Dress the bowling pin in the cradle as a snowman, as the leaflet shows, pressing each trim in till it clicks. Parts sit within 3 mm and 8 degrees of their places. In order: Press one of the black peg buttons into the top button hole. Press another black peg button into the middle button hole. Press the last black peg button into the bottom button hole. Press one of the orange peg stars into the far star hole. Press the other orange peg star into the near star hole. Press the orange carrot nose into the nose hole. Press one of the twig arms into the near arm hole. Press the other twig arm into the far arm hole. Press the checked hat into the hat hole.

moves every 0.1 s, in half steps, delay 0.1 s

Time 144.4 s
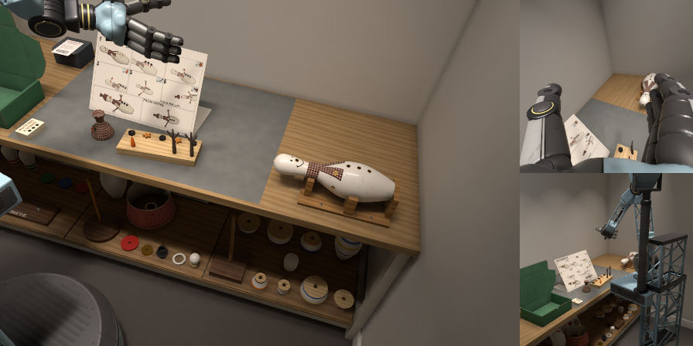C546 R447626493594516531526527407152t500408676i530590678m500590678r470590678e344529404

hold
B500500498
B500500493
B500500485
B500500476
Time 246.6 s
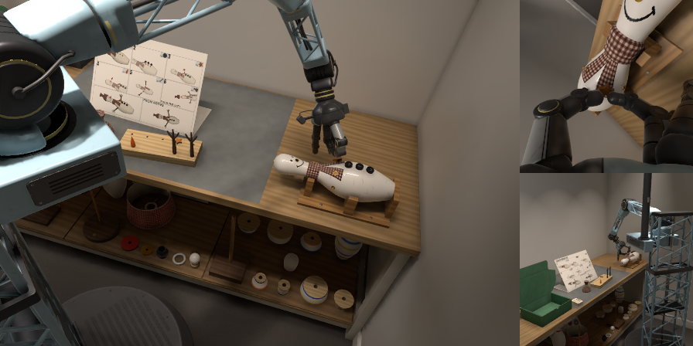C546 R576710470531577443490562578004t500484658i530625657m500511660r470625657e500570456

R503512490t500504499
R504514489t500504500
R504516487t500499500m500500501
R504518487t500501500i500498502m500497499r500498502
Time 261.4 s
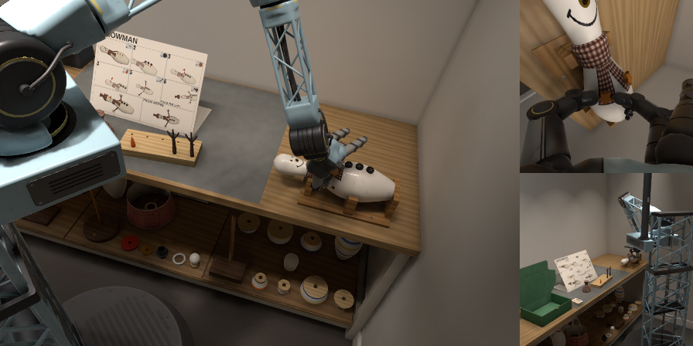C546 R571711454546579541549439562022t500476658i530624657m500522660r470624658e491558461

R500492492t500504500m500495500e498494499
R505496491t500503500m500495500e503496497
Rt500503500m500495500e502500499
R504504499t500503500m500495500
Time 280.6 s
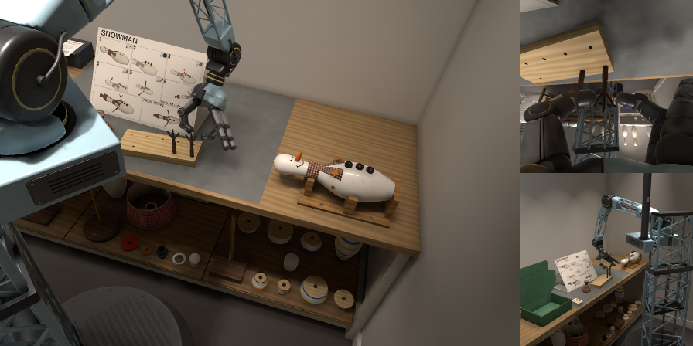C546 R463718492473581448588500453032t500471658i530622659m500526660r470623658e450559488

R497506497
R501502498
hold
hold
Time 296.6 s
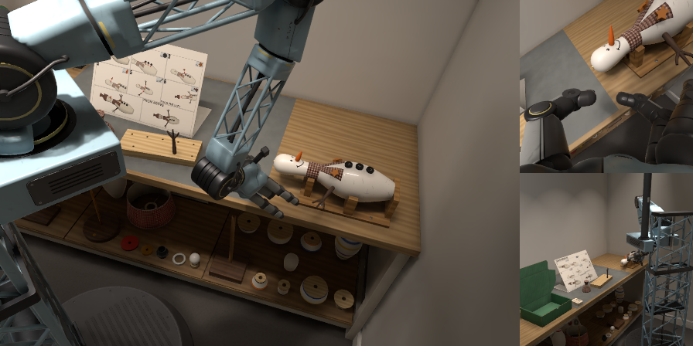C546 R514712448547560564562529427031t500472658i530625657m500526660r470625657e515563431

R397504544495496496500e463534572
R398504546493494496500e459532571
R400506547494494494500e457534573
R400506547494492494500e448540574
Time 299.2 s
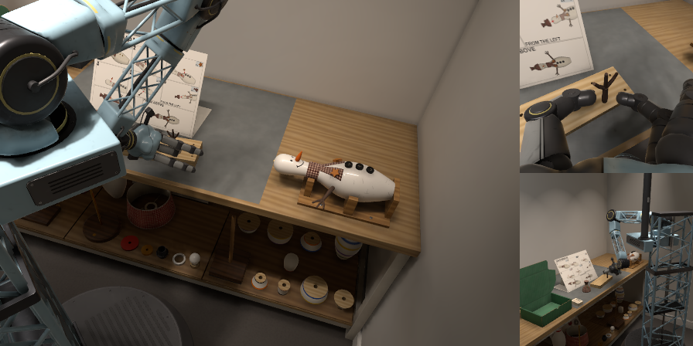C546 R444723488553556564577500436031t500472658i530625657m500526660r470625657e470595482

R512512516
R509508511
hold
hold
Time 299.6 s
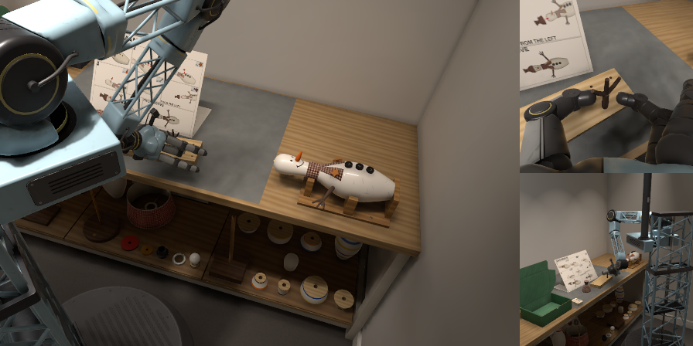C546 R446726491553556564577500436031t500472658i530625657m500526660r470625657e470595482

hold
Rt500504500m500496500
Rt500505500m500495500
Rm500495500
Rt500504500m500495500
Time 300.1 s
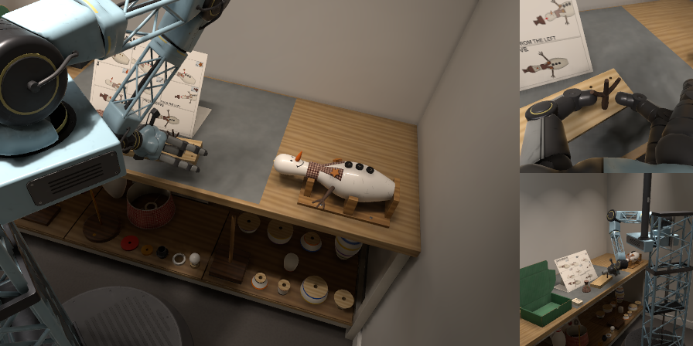C546 R447726491553556564577500436026t500474658i530625657m500523660r470625657e471595482

Rt500503500m500495500
Rt500503500m500495500
Rt500503500m500495500
Rt500504500m500495500
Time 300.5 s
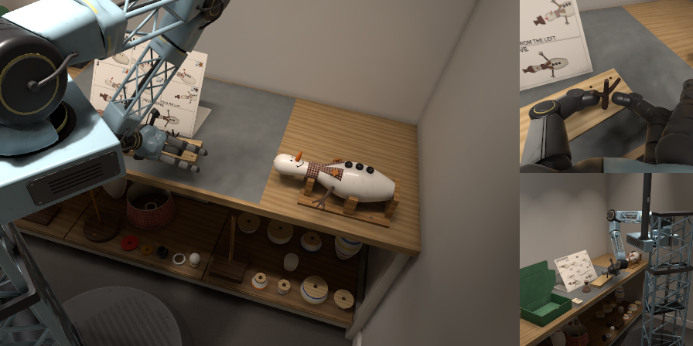C546 R446726491553556564577500436017t500478658i530625657m500518660r470625657e471595482

Rt500504500m500495500
Rt500504499m500495500
Rt500505499m500495500
Rt500502498i500499501m500495497r500499501
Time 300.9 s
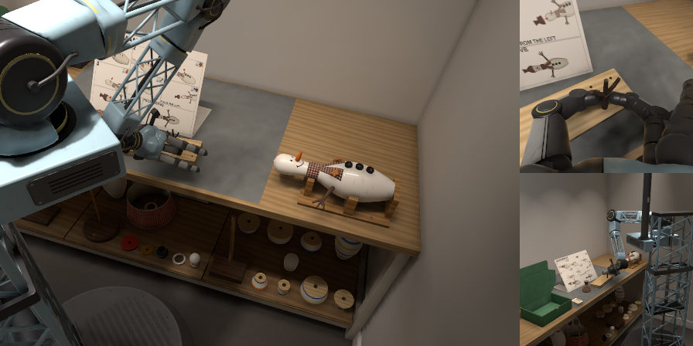C546 R446726491553556564577500436008t500481659i530625657m500513660r470625657e471595482

Rt500507495i500493506m500488492r500495504
Rt500511493m500481487r500493506
R500496500t500512493i500492506r500493506
R500488500t500512494i500492506m500481489r500492506
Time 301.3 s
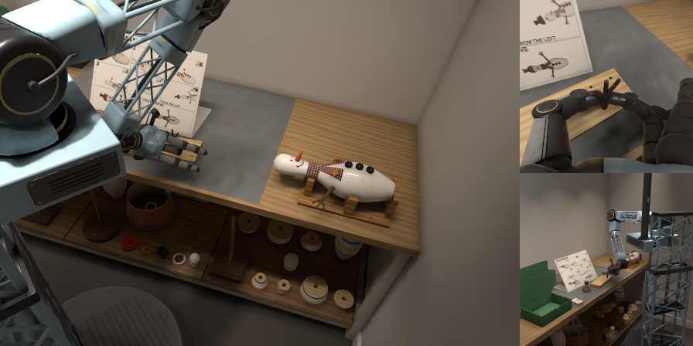C546 R446726491553556564577500436005t500483657i530620661m500511659r470621660e471595482

R500480500i500492506r500492506
R500476500i500492505r500492506
R500474500i500492505r500492505
R500474500i500492505m500481488r500492505
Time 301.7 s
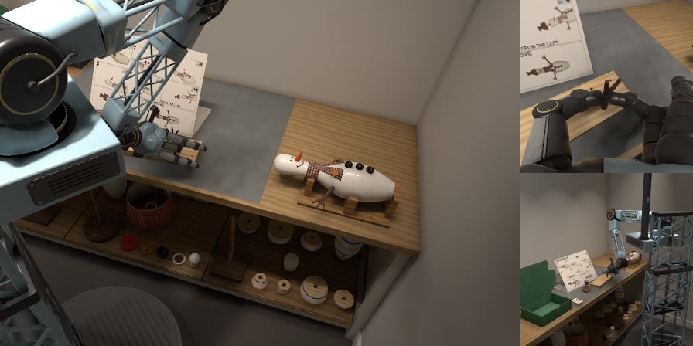C546 R446723491553556563577500436004t500483657i530611668m500511659r470612667e471592482

R500480500i500492505
R500490500i500492505r500494504
hold
hold
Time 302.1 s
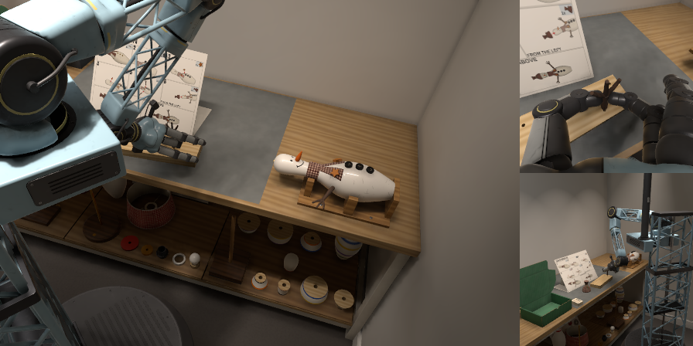C546 R446719491553556563577500436004t500483657i530601674m500511659r470604672e472588481

R511486505496500499500r500499500
R527474515489502496500r500501499
R553468527479502494500
R575470536469502491500r500498501
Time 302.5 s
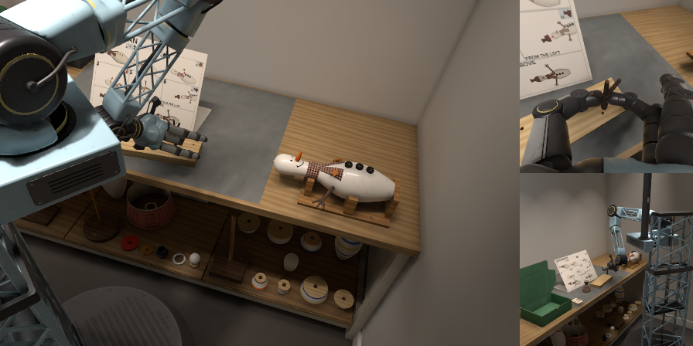C546 R449716492554557561576497435004t500483657i530598675m500511659r470601674e473583480

R593472539461502490500e502378473
R601478537459502491500
R606482535459502491500
R610488532458502493500
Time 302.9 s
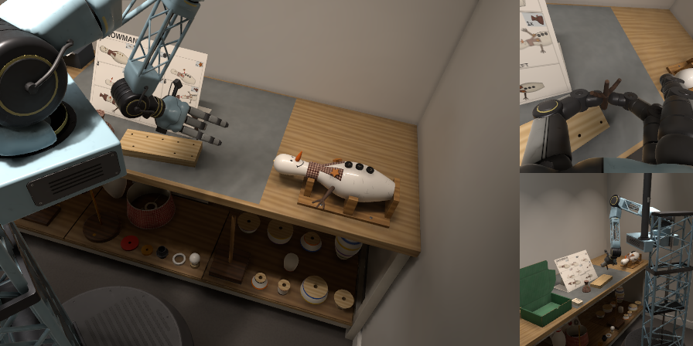C546 R467711500560566545575475438004t500483657i530598675m500511659r470599675e474560475

R611492528459500496500
R609494525459500498500
R611496520459500498500
R610498517461500498500
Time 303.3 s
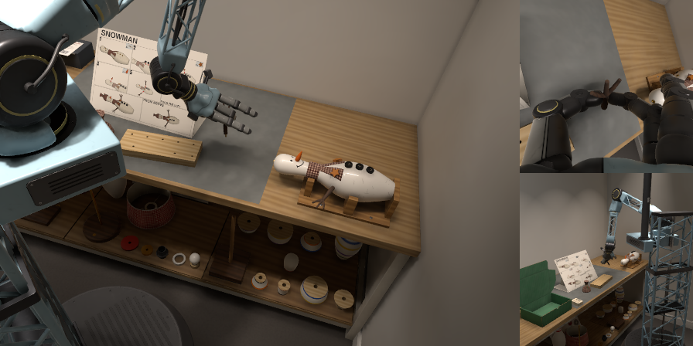C546 R491710505563574525573455448004t500483657i530598675m500511659r470599675e473547471

R607502512462500501500
R605506507464500501500e486506512
R601508504464498501500
R598508501465498504500
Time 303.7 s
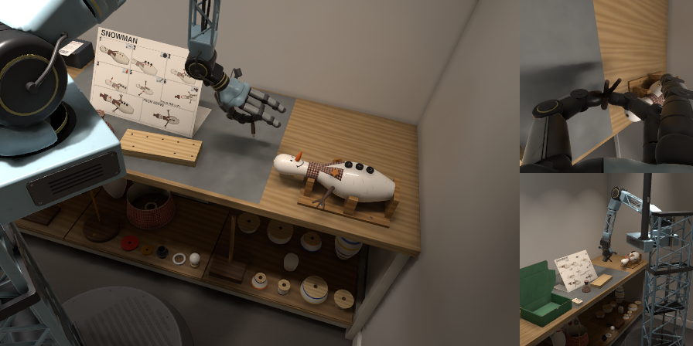C546 R513710507563578504573443462004t500483657i530598675m500511659r470599675e470545472

R597510496465498504500
R602512489465498504500
R602516487465498506500
R607518485464498508500
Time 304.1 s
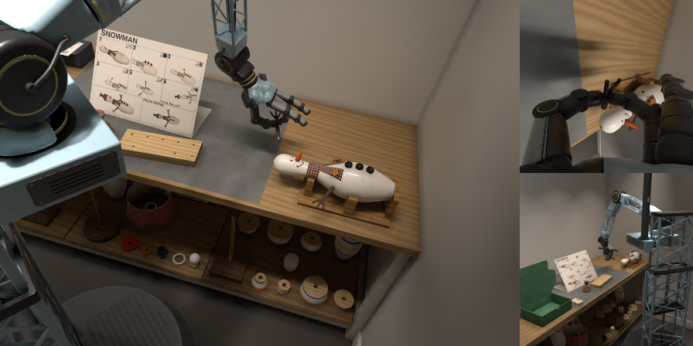C546 R534712506561578485575437479004t500483657i530598675m500511659r470599675e476553472

R609522479464498510500
R609526473464498510500
R604528469465498510500
R601532464467498513500
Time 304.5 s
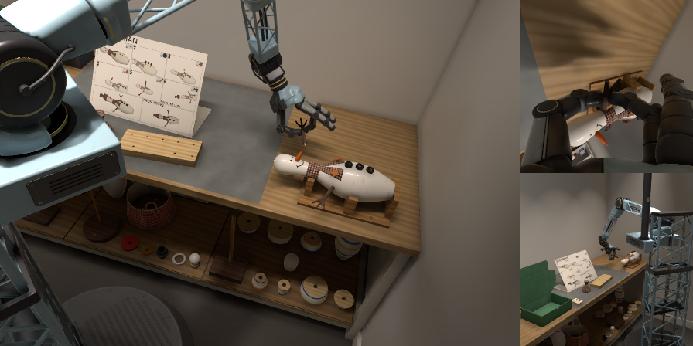C546 R557717502555576465580440496004t500483657i530598675m500511659r470599675e489570466

R592532459469498511500
R572532462477498508500
R547526469486498504500
R525518479
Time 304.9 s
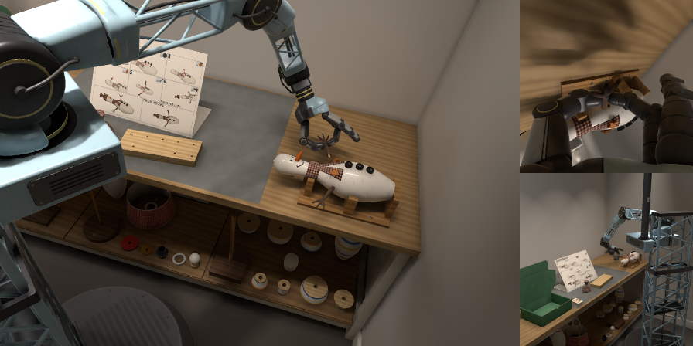C546 R575724494549571449585448508004t500483657i530598675m500511659r470599675e497591461

R512512487
R504508493
hold
R501500498
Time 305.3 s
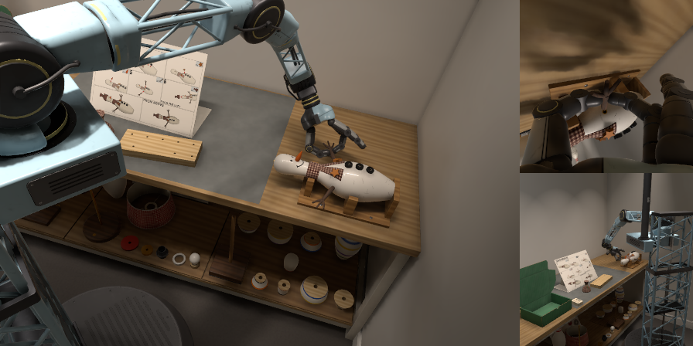C546 R579727490549570448585448510004t500483657i530598675m500511659r470599675e498596460

hold
R500500500
hold
R501498496
R500492487
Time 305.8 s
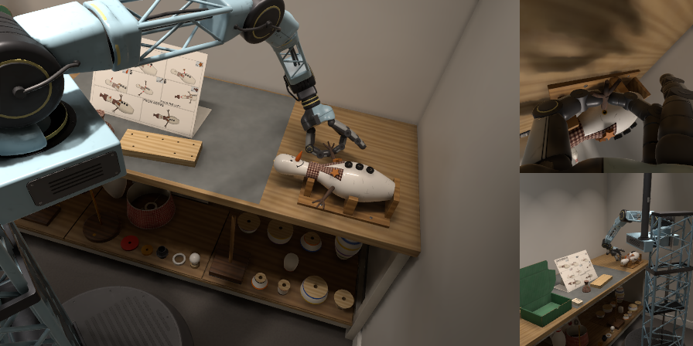C546 R579727490549570448585448510004t500483657i530598675m500511659r470599675e498596460

R500490481498500499500
R501492482
R502498486
R502498488500502500500
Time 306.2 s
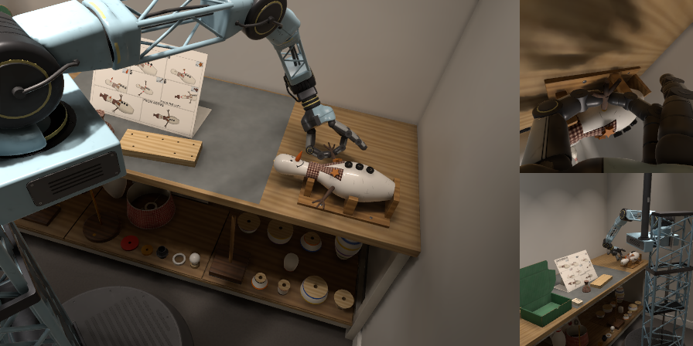C546 R579725487549569447585448511004t500483657i530598675m500511659r470599675e499593459

R499500489
R500500494
R501500498
hold
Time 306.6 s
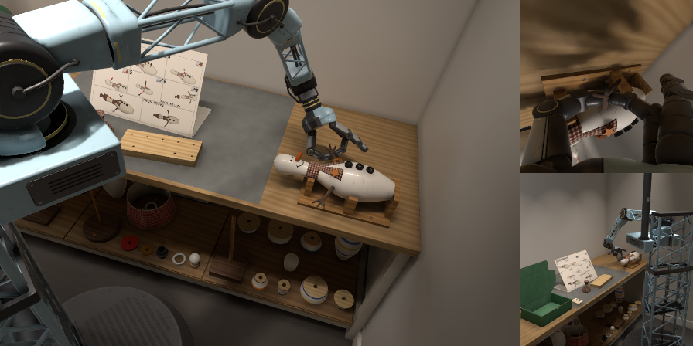C546 R579725485549569447585448510004t500483657i530598675m500511659r470599675e500592458

hold
R499500496
R501500490e499492504
R502498488
R502498488
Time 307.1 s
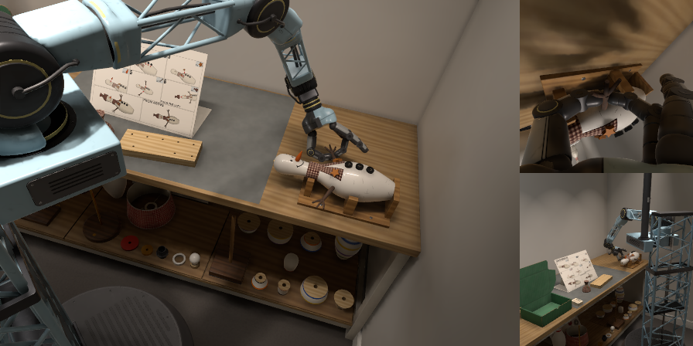C546 R579725484549569447585448510004t500483657i530598675m500511659r470599675e500591458

R502500486
hold
R501500496
R499500502
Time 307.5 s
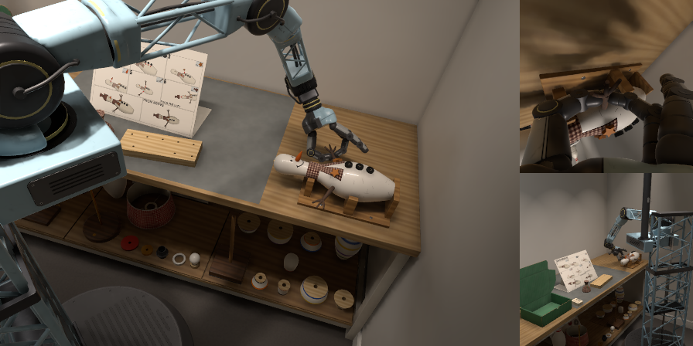C546 R579725484549569447585448510004t500483657i530598675m500511659r470599675e500590458

R500500506
R500500508
R500500508
hold
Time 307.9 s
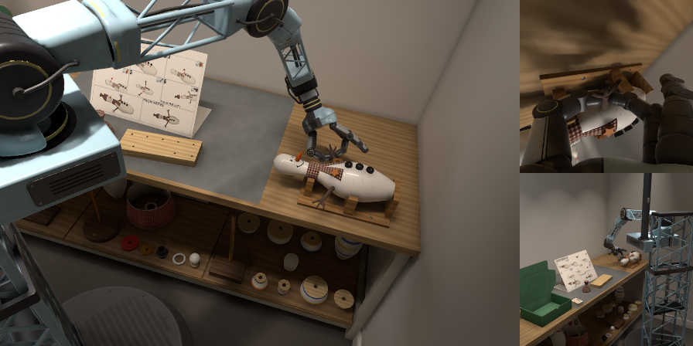C546 R579725484549569447585448510004t500483657i530598675m500511659r470599675e499592458

R500500508
hold
Rt500509496m500485491
R499500504t500503498m500494497
R499500502t500499500m500499500
R501500498m500500499
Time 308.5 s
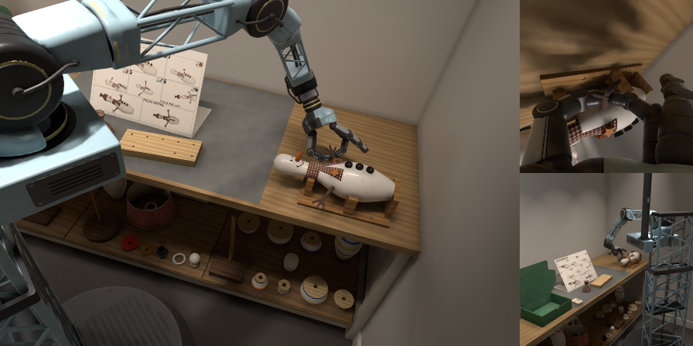C546 R579725484549569447585448510005t500483658i530598675m500511660r470599675e499591458

Rm500500499
R501498498t500499499m500500499
R500498500t500497499m500502499
Rt500493500i500509495m500508500r500508495
Rt500488501i500515491m500513500r500515491
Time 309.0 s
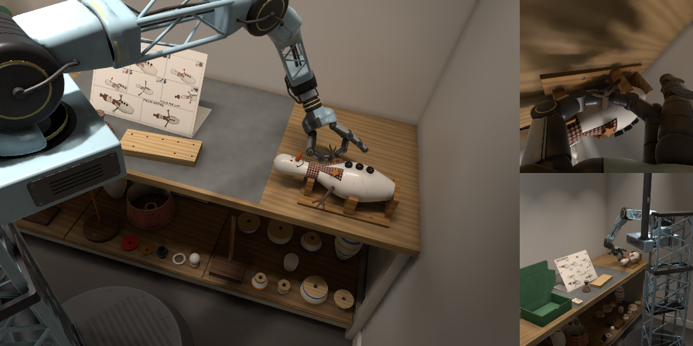C546 R579725484549569447585448510009t500480657i530598675m500513660r470599675e500591458

Rt500491501i500515490r500520487
Rt500495500i500513491
Rt500499500i500512490r500509492
R498498501i500510492r500506494
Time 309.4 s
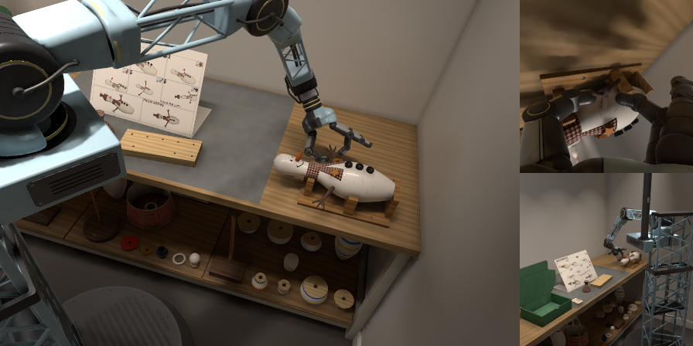C546 R579725484549569447585448510031t500471658i530614666m500525660r470618663e500591458

R494486506i500507494r500505495
R488474513m500501500
R477458520t500496500m500505500
R465450525502500499500t500493500i500501499m500508500r500501499
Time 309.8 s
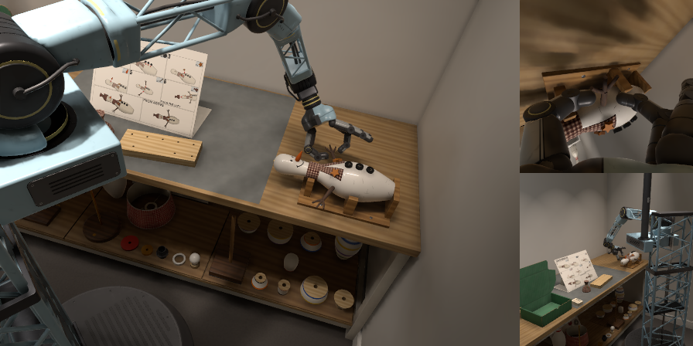C546 R578722485549569447585448510032t500471658i530623658m500526660r470623658e499589459

R439450527509504492500t500493500
R413458524515508486500
R394466520520510483500e450414533
R388472516522510484500e443420535
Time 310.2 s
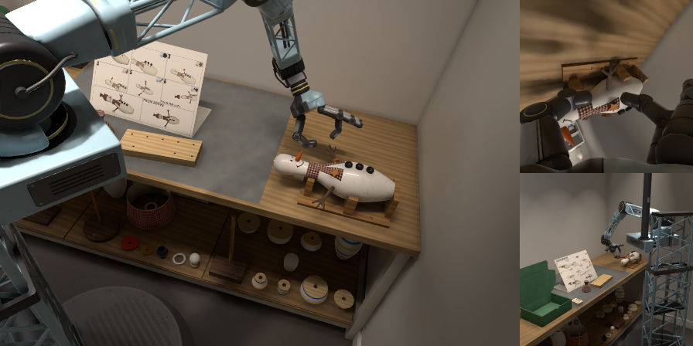C546 R566713491552570450582443505045t500465658i530624657m500534660r470624657e494574462

R387476513522510484500
R387480513522512484500
R387482513521512486500
R385486513521510487500
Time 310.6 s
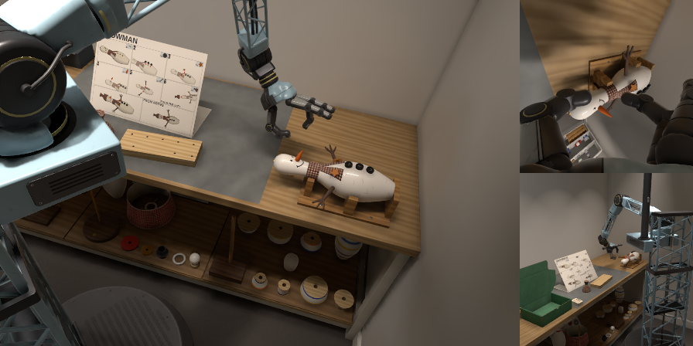C546 R543708494558570459573433489047t500464658i530624657m500534660r470624657e482558469

R385488513521510487500
R385488513521510487500
R386492511521510487500e425472533
R386492511522510488500
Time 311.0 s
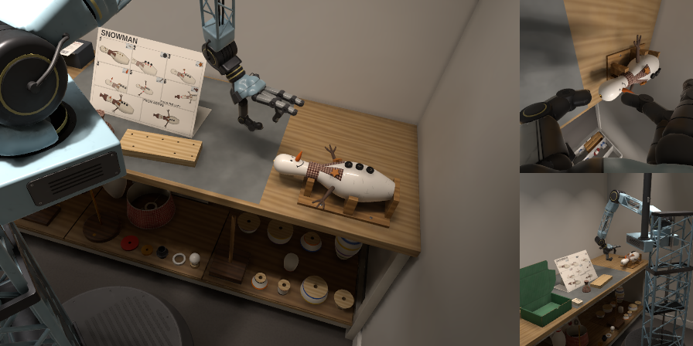C546 R519705497562570466565429473047t500464658i530624657m500534660r470624657e468550476

R386494511522510488500
R385494513522510490500
R386498511522510490500
R386500511522508490500
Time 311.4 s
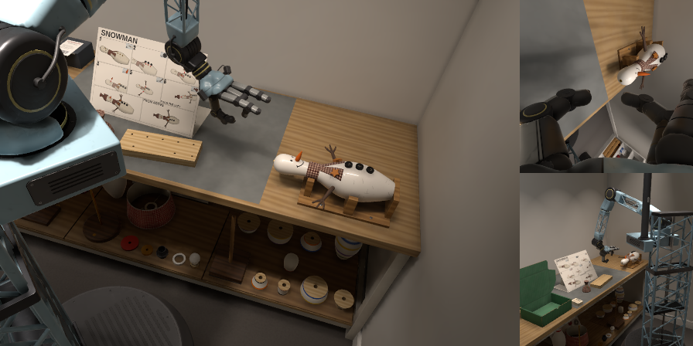C546 R495703500566570474556430456047t500464658i530624657m500534660r470624657e452545482

R386500511522508490500
R386500511522510490500
R384502510524510491500
R386504511524508491500
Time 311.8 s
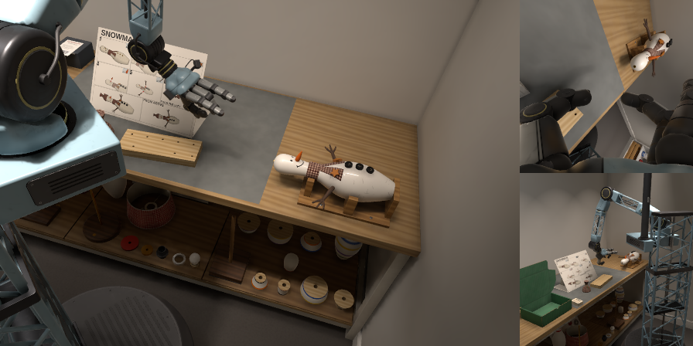C546 R471703502570569481548435441047t500464658i530624657m500534660r470624657e435544487

R386506511523508492500e409510518
R386508511523508492500
R386508511523508492500
R386510511525508493500
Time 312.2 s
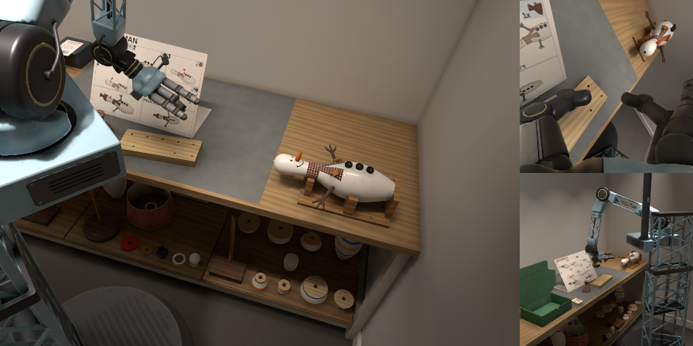C546 R447704505573567489540444427047t500464658i530624657m500534660r470624657e416546491

R386512509525508495500
R386512509525506495500
R388514512525506495500
R388516512526508496500
